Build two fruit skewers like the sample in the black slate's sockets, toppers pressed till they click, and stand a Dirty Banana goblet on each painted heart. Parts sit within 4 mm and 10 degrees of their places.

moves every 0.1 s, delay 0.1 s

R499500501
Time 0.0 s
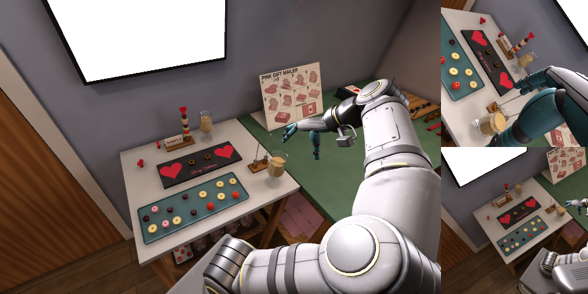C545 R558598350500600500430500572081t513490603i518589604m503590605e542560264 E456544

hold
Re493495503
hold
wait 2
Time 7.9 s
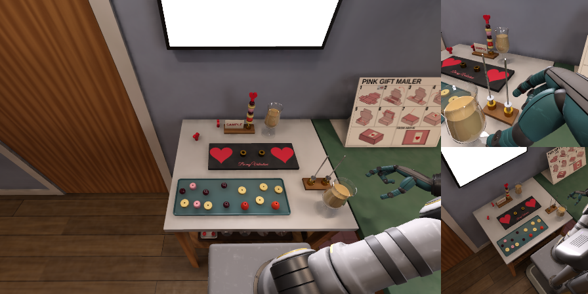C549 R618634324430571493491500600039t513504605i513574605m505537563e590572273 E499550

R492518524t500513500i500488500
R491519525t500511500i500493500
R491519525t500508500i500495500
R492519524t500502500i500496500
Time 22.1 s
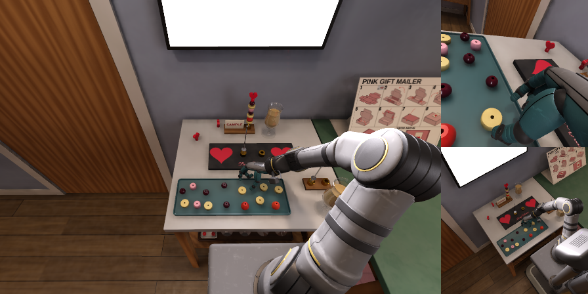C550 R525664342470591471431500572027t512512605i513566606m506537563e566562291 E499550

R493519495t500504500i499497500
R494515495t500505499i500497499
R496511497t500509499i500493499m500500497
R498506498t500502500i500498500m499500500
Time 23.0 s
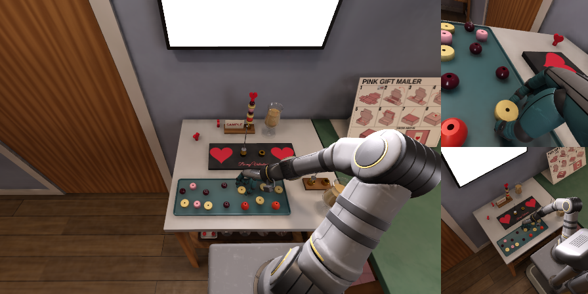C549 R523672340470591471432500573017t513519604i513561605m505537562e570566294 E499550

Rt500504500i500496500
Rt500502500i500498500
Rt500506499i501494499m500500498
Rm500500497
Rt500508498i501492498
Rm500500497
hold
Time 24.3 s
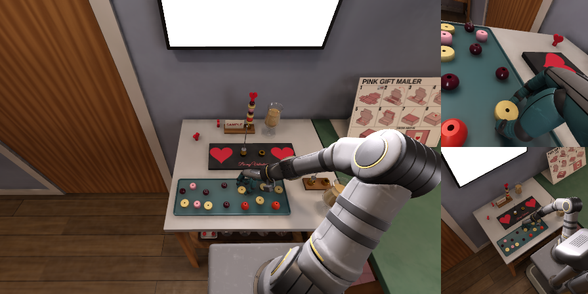C550 R523671340469591471432500573014t513521604i512558605m505537556e569565294 E499550

R509452521500505500500m500500501
R512448530500507501500t500504500
R515448534500508501500m500500502
R515449537499508501500t500505499
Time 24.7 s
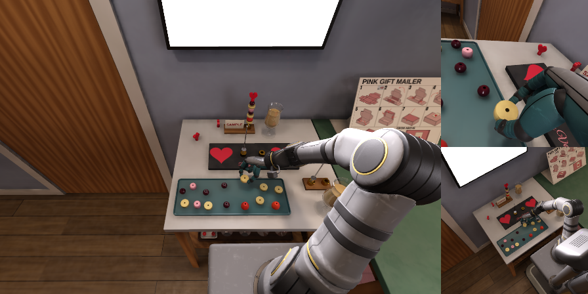C549 R525656346468591473435500576015t513520604i513558605m505537556e562558287 E499550

R514449538499508500500t500507499i500495499
R510451541500509500500i500494499m500500499
R506453543500509500500t500505499i500495499
R501456546500509500500t500504499
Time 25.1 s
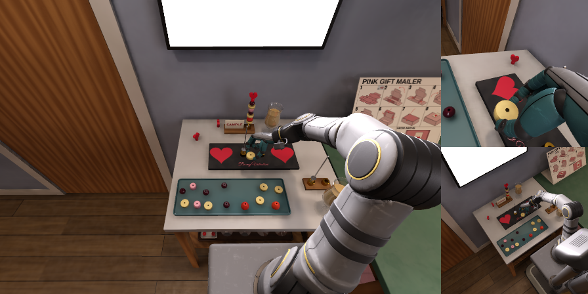C550 R529639360466591476443500582014t513521605i513558605m505537557e558556285 E499550

R496460548500508500500m500500501
R492468544501507500500t500505499
R491479537501506501500t500506499i501494499
R493493525t500507499i501493499m500500499
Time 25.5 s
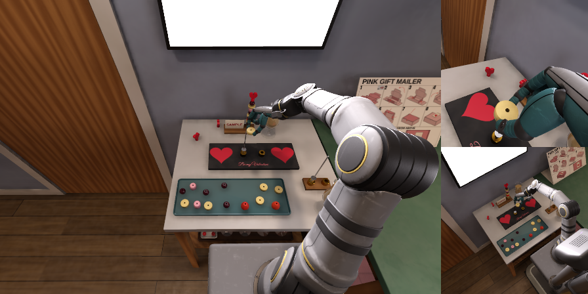C550 R529624376464591479451501587014t513520604i512558605m505537556e557558290 E499550

R497504515
R498507506500501500500i501494499
R500505502t501504499i501495499
Rm500500501
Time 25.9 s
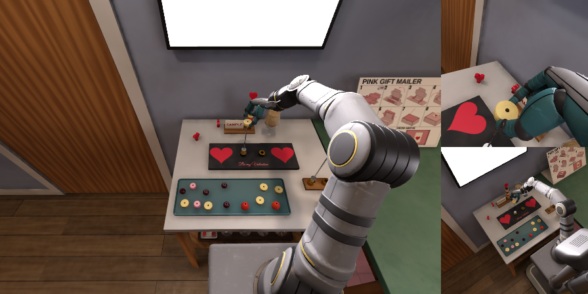C550 R527623382462590480454500589014t513521605i513558606m505537556e557561294 E499550

Rt500504499
Rt500505499i500496499
hold
R500500500501500500500
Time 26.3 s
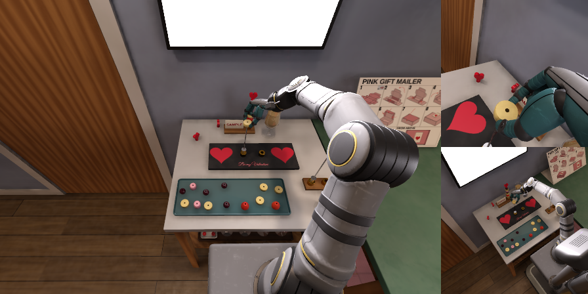C550 R527624382462591481455500589015t513520604i513558605m505537556e557561294 E499550

R501502499
R501504499
R501506500500499500500
R500508500
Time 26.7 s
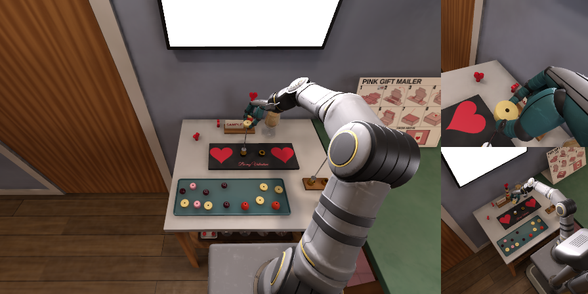C550 R527625382462591481455499589015t513520604i513558605m505537556e557560294 E499550

R500510500
R500513500
R501517500
R501525500
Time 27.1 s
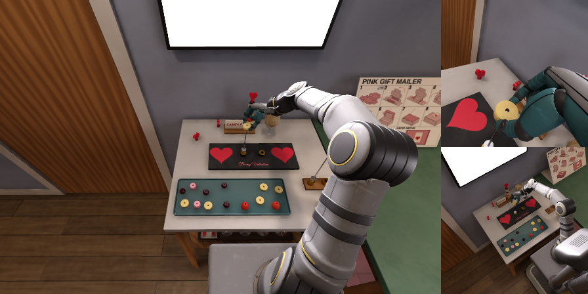C550 R527629382463591481454500589015t513520604i513558605m505537556e558561295 E499550

R501535500
R500544500
R500549501
R500549501
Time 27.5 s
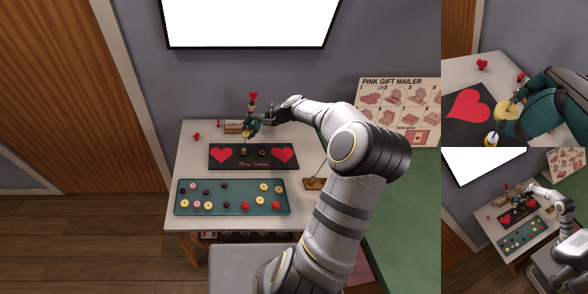C550 R527641382462591481454500589015t513520604i513558605m505537556e560565299 E499550

R501545500
R501535500
R500524500t500504499i501497499
R500515500t500501500i500499500
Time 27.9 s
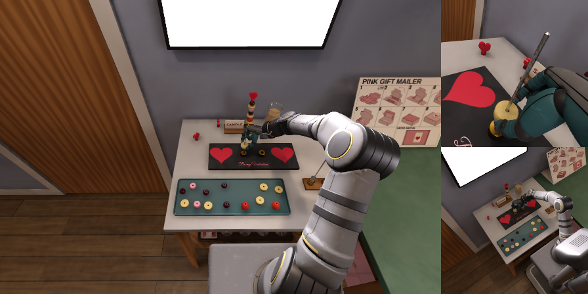C550 R527656382462591481454500589015t513520604i513558605m505537556e564571304 E499550

R500508500t500499500i500501500
R500504500t500498500i500501500
Rt500498500i500502500
Rt500497500i500503500
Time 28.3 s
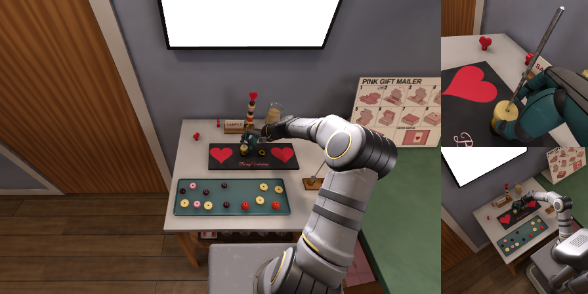C550 R527659382462591481454500589017t513519604i513559605m505537557e565573305 E499550

Rt500495500i500505500m500500501
Rt500496500m500500503
Rm500500504
R502499501t500498500m500500504
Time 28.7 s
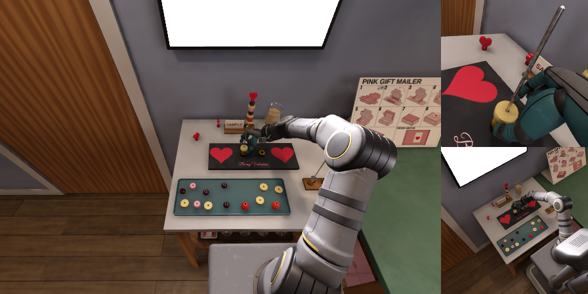C550 R527659382463591481454500589023t512515604i513564605m505537558e565573305 E499550

R512498503i500501500m500500503
R522496504500499500500
R527494497500496500500
R526492485500492500500
